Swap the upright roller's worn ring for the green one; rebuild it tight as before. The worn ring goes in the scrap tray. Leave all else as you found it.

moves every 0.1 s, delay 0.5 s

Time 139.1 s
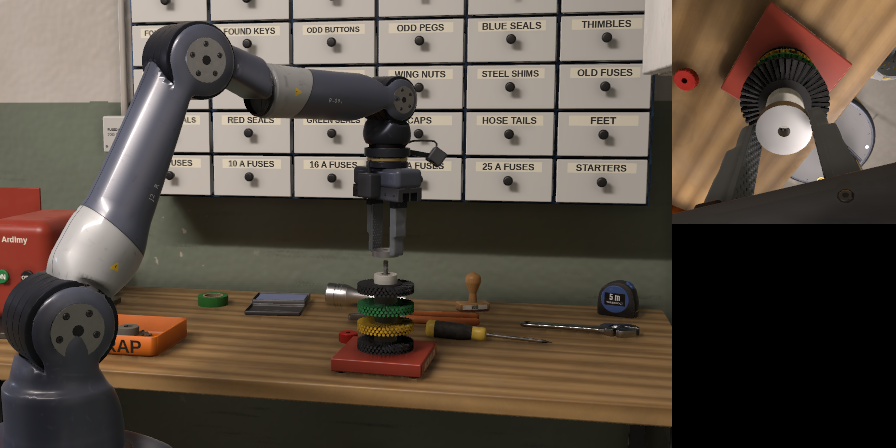C507 R521554599500600500560500420040e454483549

R499503499
R499502499
R500502499
R500502500
hold
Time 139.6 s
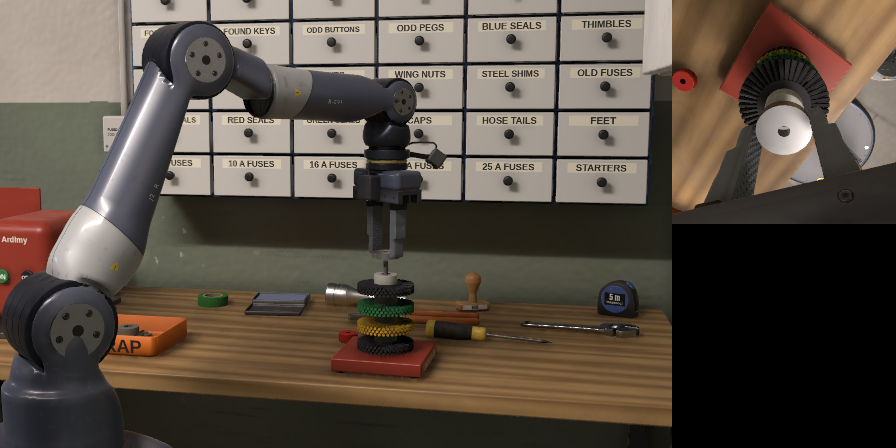C507 R521554599500600500560500420040e454483549

hold
R499500499
hold
R500500499
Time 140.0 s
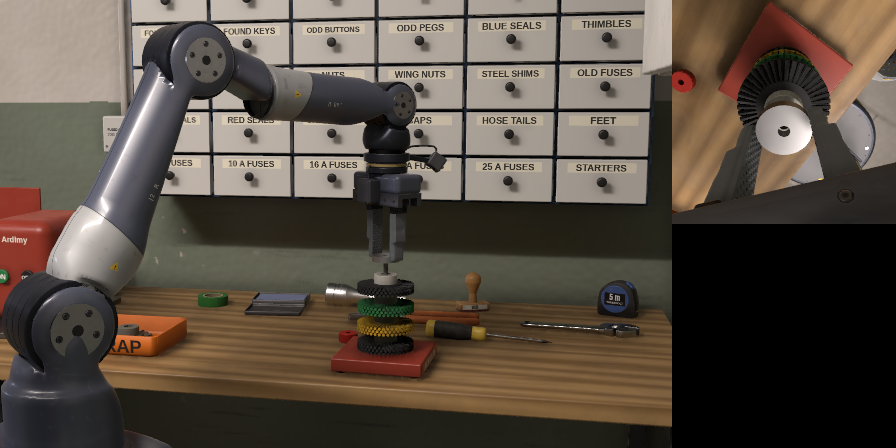C507 R521556599500600500560500420040e454483549

R500502499
R500505500
R499508500
R499509499
R499507499
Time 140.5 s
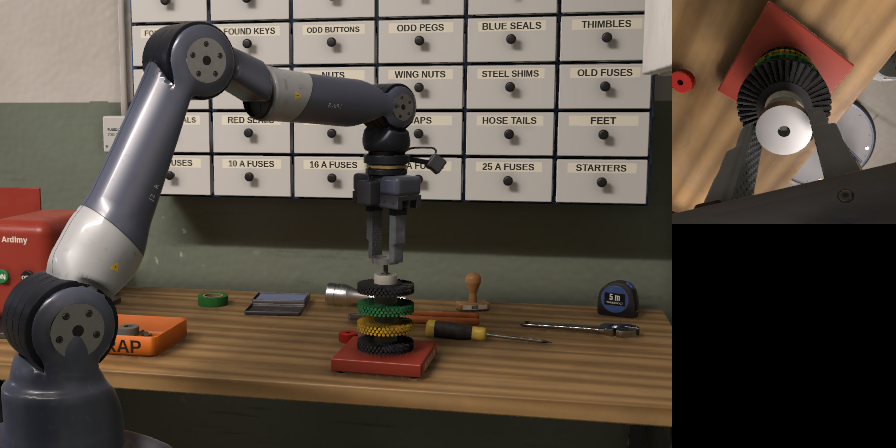C507 R520556599500600500560500420040e454483549

R500504499500500500514
hold
hold
hold
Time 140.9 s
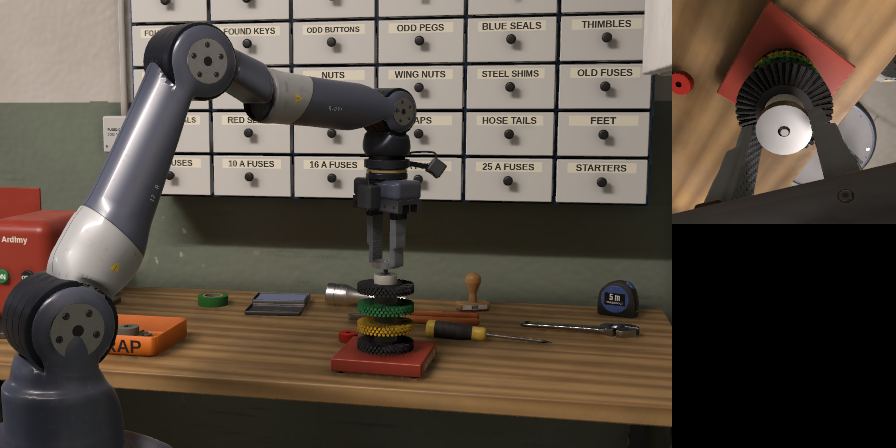C507 R521558599500600500560500420040e454484549

hold
hold
R500496500
R500492500
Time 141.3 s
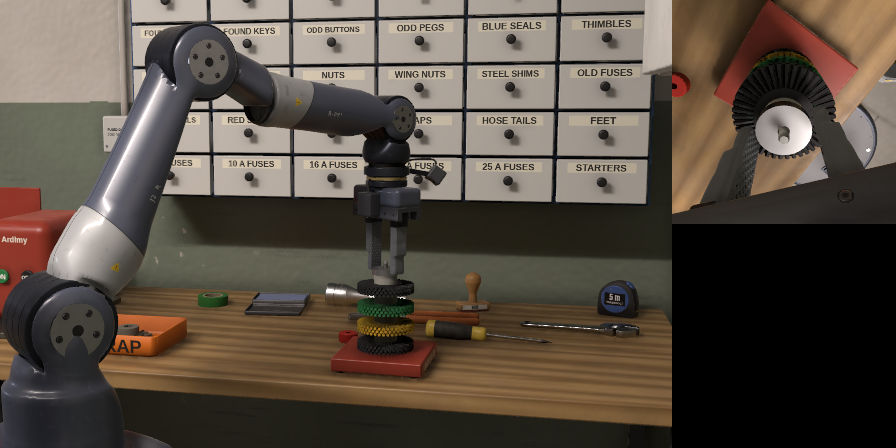C507 R521561599500600500560500420045e455484549

R499485499
R498480502500500500490
R493479515
R487483530
R482490542
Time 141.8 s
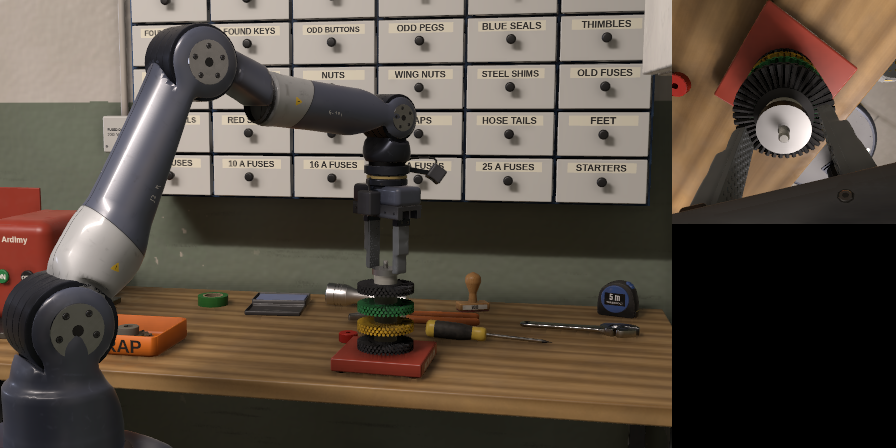C507 R521560599500600500560500420054e455484549

R480498549
R479508550
R480518545
R484533535
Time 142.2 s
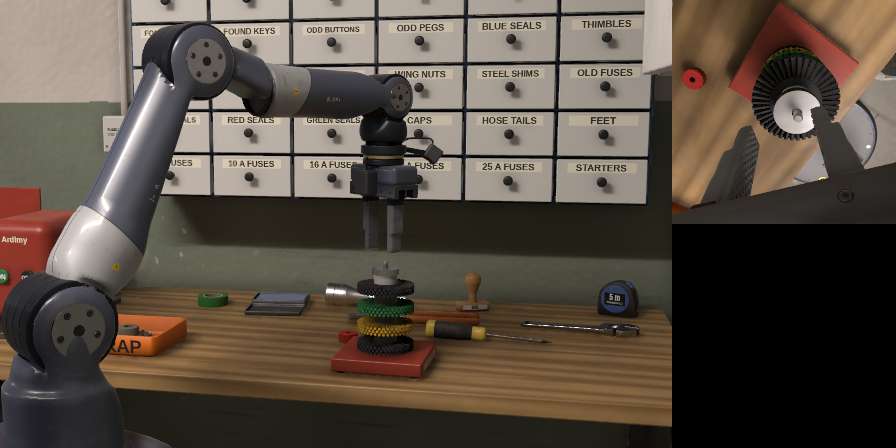C507 R519552603500600500560500420044e454484550

R489545524
R494552511
R498552503
R499545499
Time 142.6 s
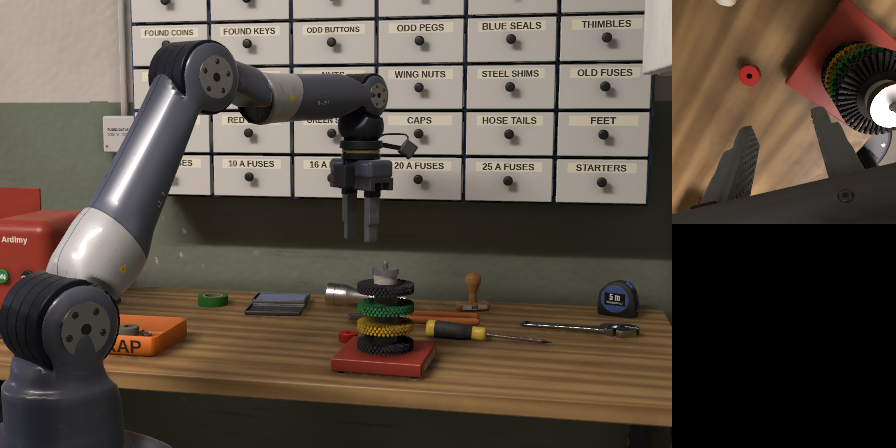C507 R511552622500600499560500420044e454488560

R500535499
R500521499
R500507499
R499501499
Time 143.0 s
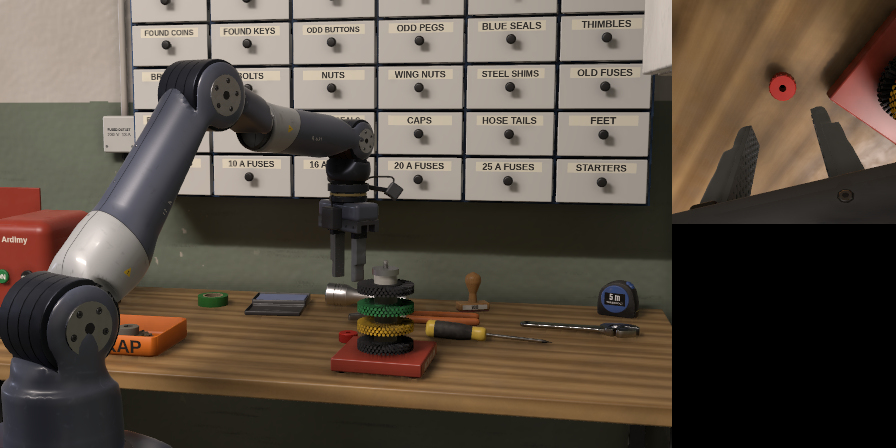C507 R506573633500600499560500420044e455494569

hold
R500499499
hold
hold
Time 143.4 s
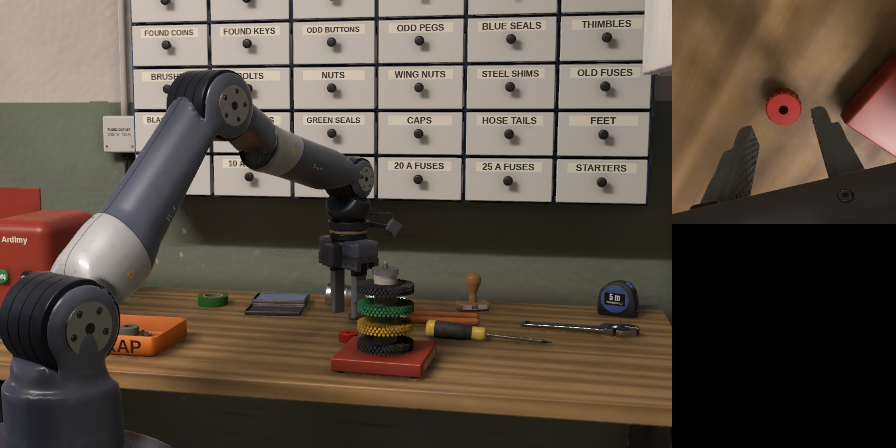C507 R506586634500600500560500420044e457497572

hold
R500507500
R501515500
R501520500
R501520500
R500515499
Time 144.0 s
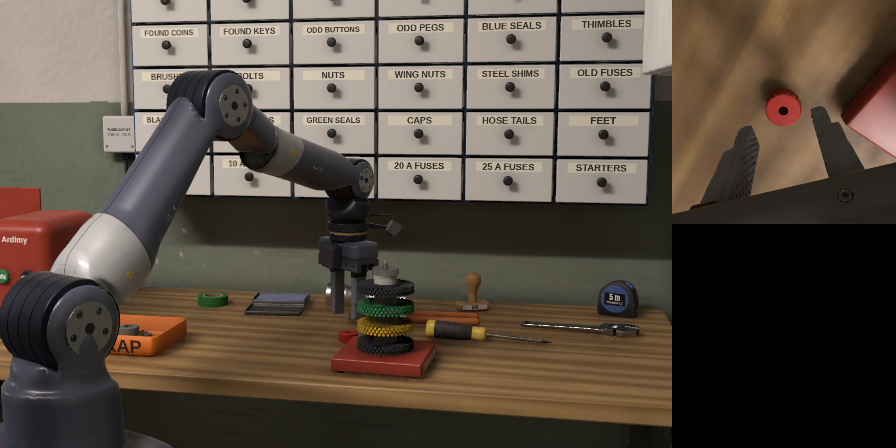C507 R506586634500600500560500420044e457497572

R499508499
hold
hold
R500499499500500500460
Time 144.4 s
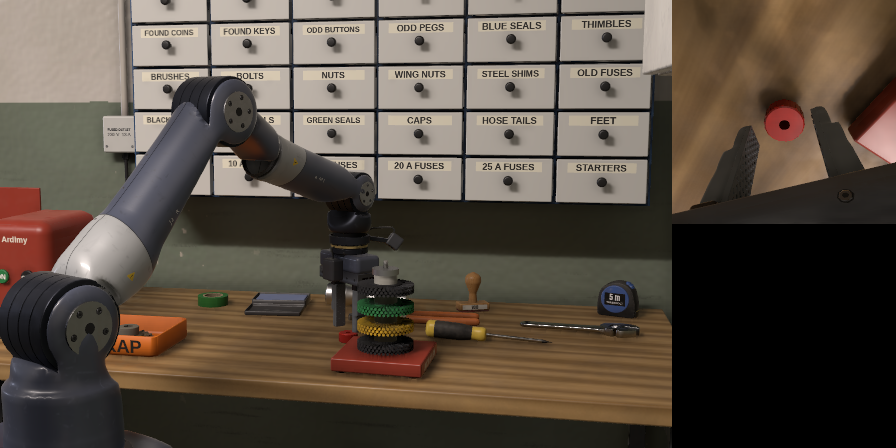C507 R507593634500600500560500420044e459500573

R500499499500500500460
R500499499500500500461
hold
hold
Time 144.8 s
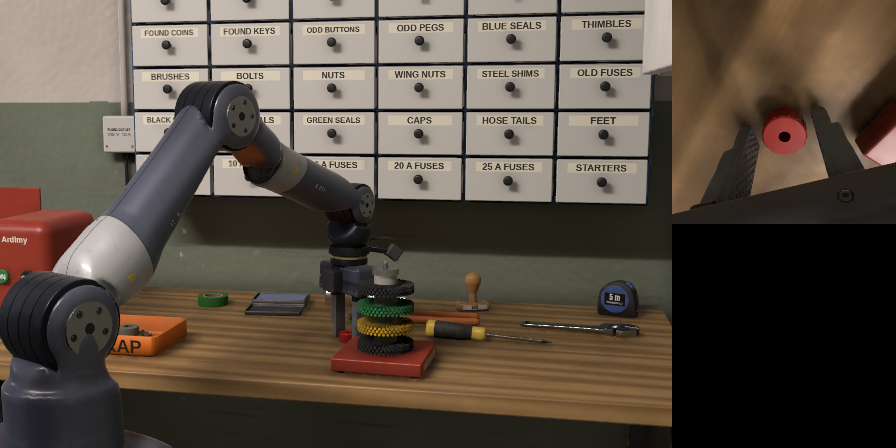C507 R506597634500600500560500420044e460501575

hold
R500493499
R500486499
R500475499501498500500
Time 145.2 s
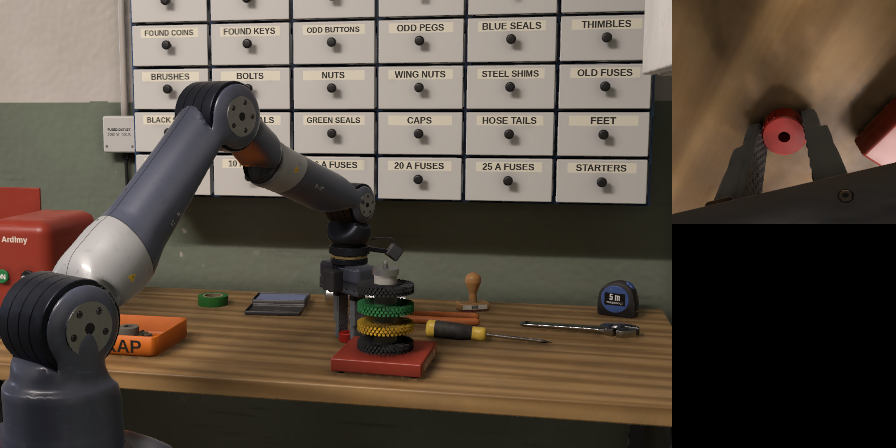C507 R507596634500600500560500420030e460501575

R499466500500493500500
R499460499500481500500
R500457499500469500500
R500456499500456500500
R500456499500447500500
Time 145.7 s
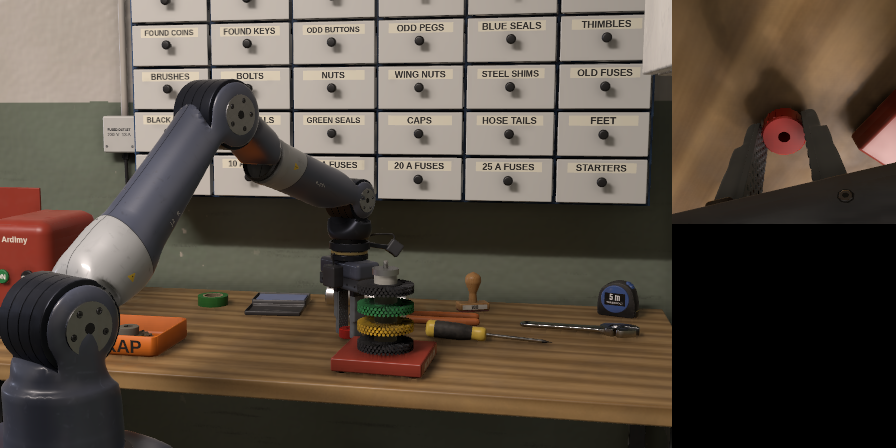C507 R507594634500600500560500420030e459500574

R501458496500445500500
R503458492500444500500
R506463484500444500500
R510467476500443500500
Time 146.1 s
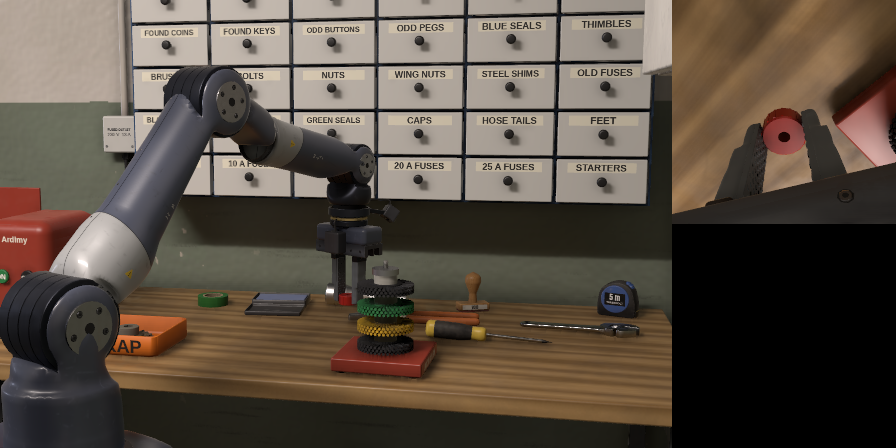C507 R507578634500600500579500439030e456496570

R513476468500442501500
R514485464500443501500
R515493460501443500500
R515498459501444500500
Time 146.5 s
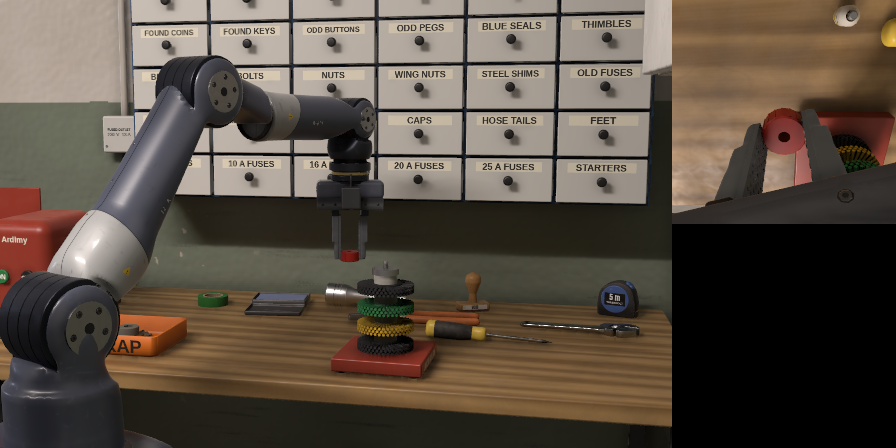C507 R507559632500600500599500515030e454492567

R515503460500447500500
R514507464500452499500
R510510472500464499500
R506512482500477500500
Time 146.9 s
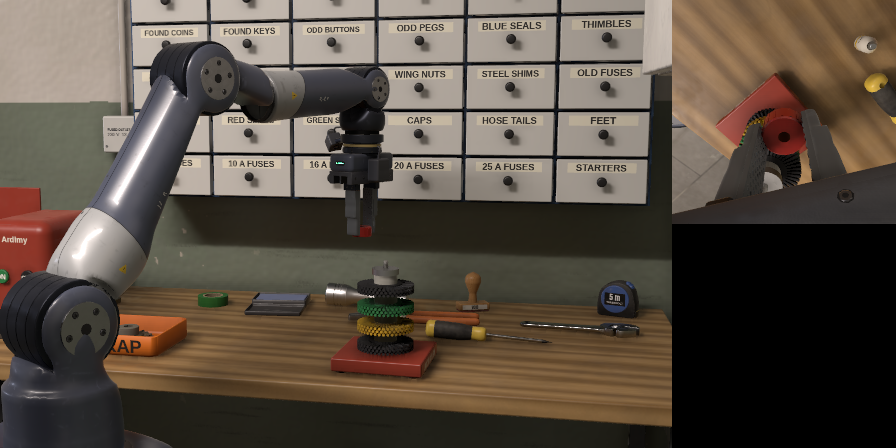C507 R512548620499600500553501585030e454488559

R503510492500489500500
R500505498
hold
hold
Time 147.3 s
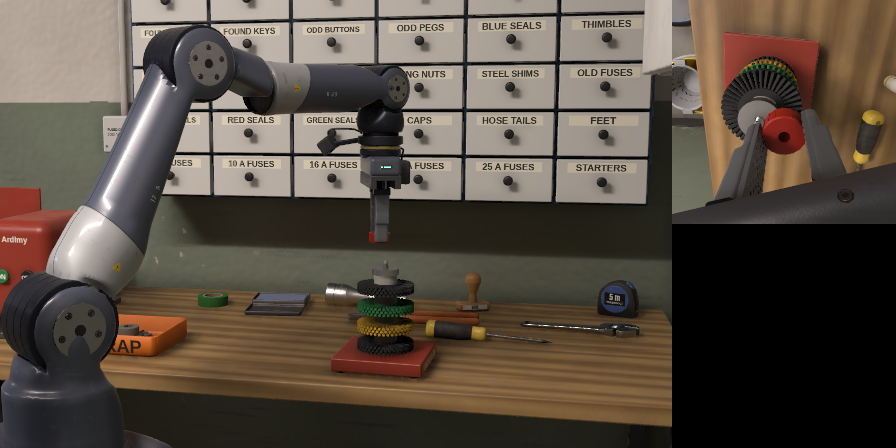C507 R519550603500600500479500598030e454484551

hold
R499501499
R499503499
R499503499
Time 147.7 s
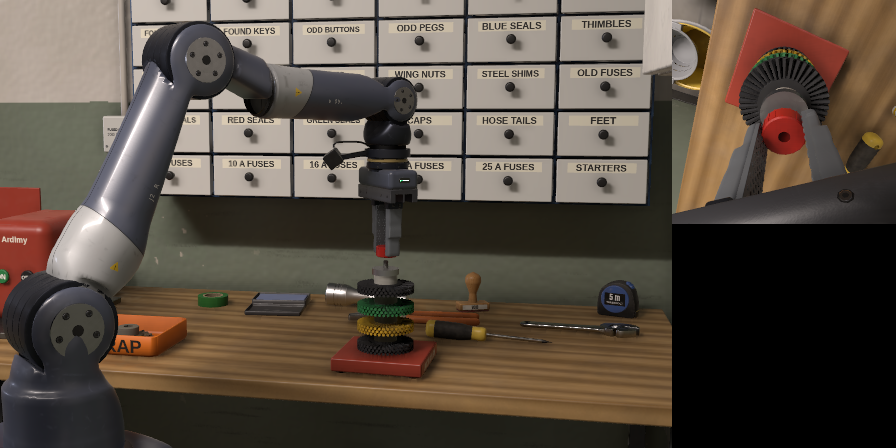C507 R521554599500600500458500591030e454483549

R499503499
R500503499
R500502499
hold
hold
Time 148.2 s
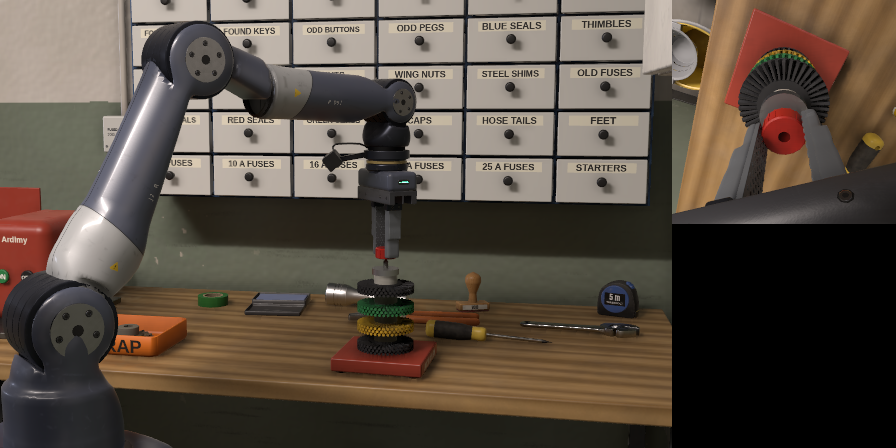C507 R521555599500600500458500591030e454483549

hold
R499503500
R499505500500502500500
R500503500500511500500
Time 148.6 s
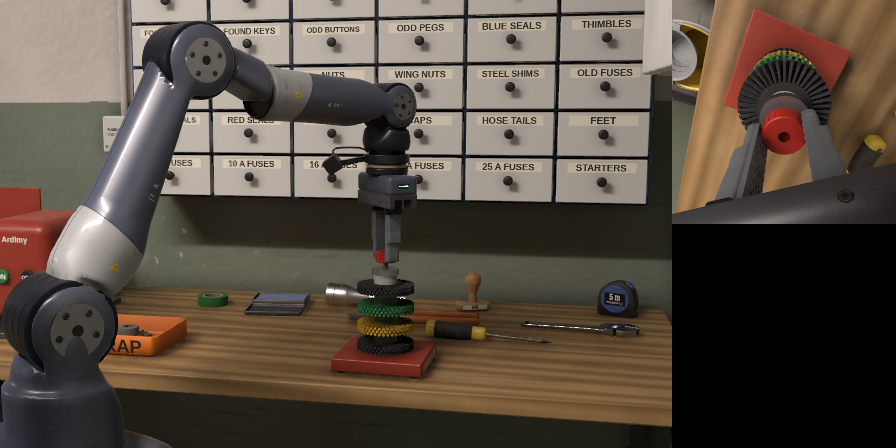C507 R521556599500600500458500591030e454483549

R500501499500521500500
R500501499500526500500
R500501499500529500500
R500501499500540500500
R500501499499551500500
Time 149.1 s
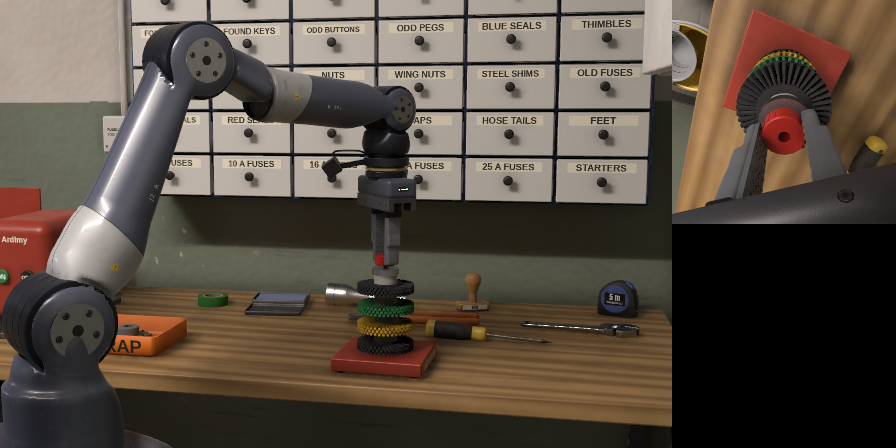C507 R520557599500600500459500591030e454483549

R500501499499557500500
R500501499500559500500
R500501499500558500500
R500501499499559500500
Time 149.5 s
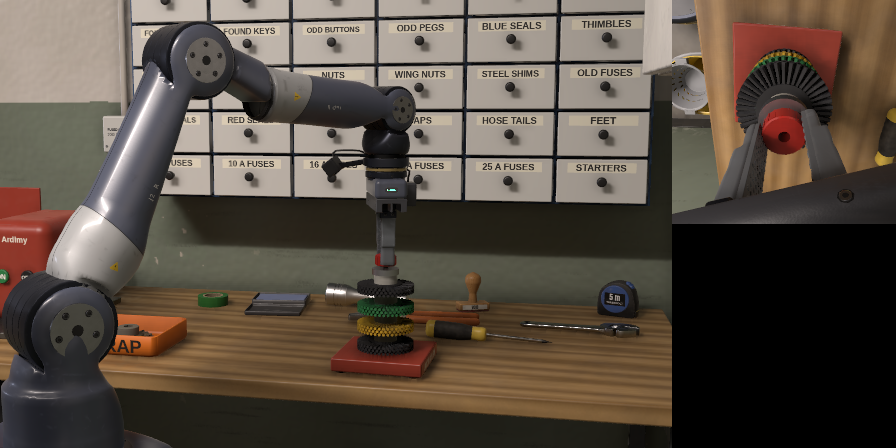C507 R520557599500600500494500600030e454483549

R500501499500559501500
R500501499500559500500
R499501499499558500500
R499501499500558501500
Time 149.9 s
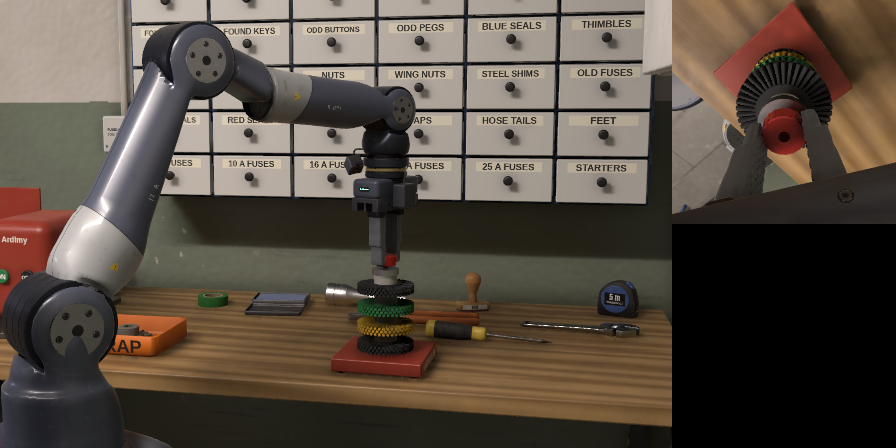C507 R520557599500600500568500573030e454483549

R499501499500558501500
R499501499499558500500
R499501499500557500500
R499501499500558501500
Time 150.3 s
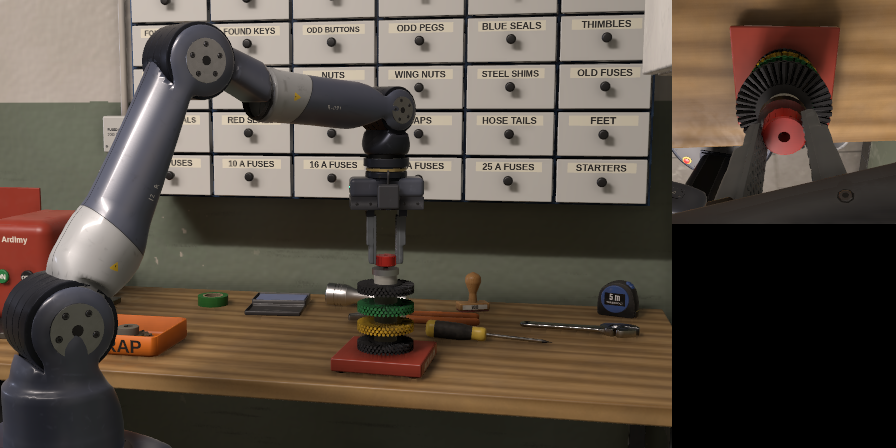C507 R521557599501600500600500494030e454483549

R499501499500558501500
R499501499500558500500
R499501499500558500500
R499501499500559501500
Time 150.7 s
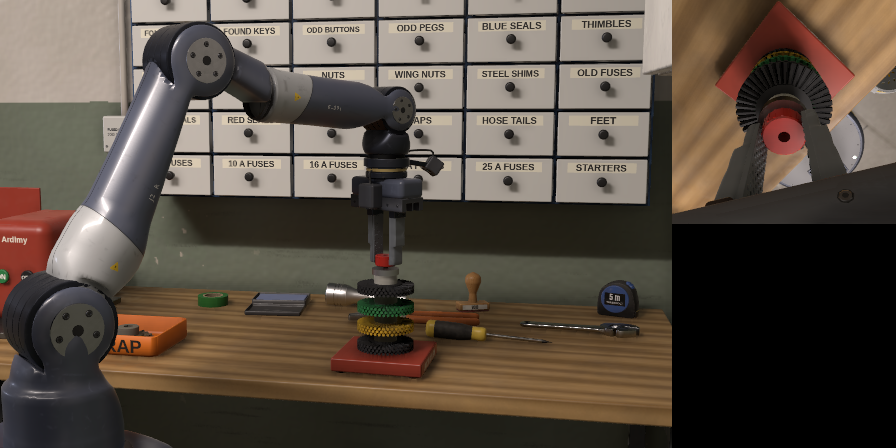C507 R521557599501600500560500420030e454483549

R499501499500559501500
R499501499500559500500
R499501499499558500500
R499501500500557501500
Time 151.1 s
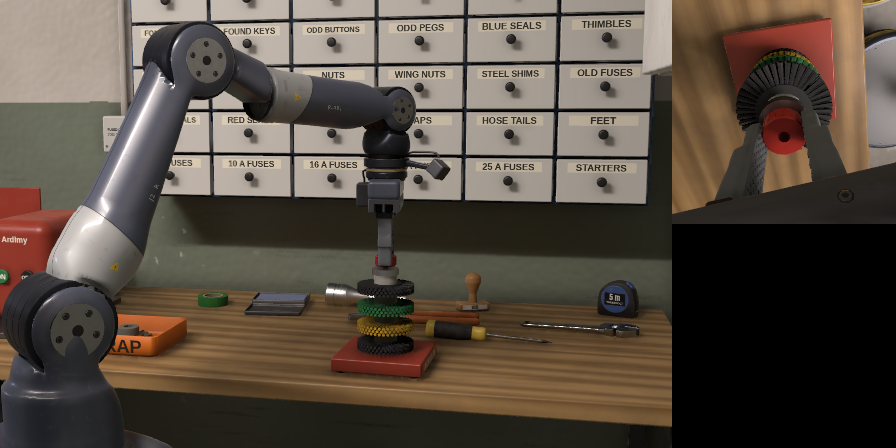C507 R521557599501600500478500402030e454483549

R499501500500559500500
R499501500500556500500
R499501500500548501500
R500501499500536501500
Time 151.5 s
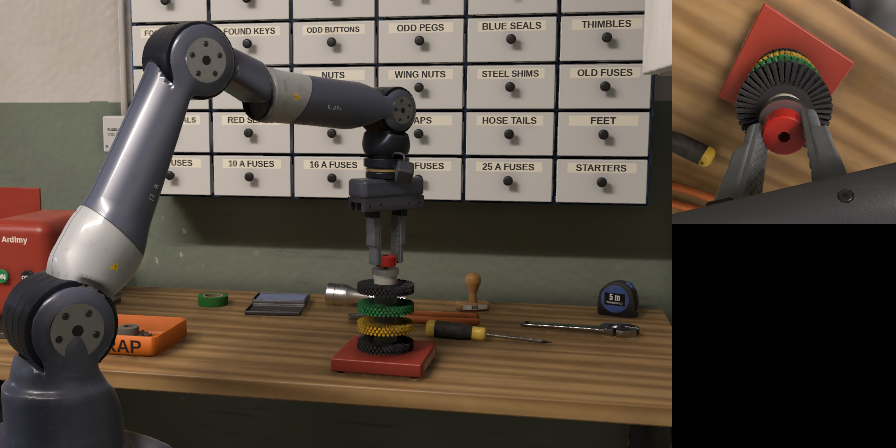C507 R521557599501600500411501455030e454483549

R500501499500520500500
hold
hold
R500501500500500500510
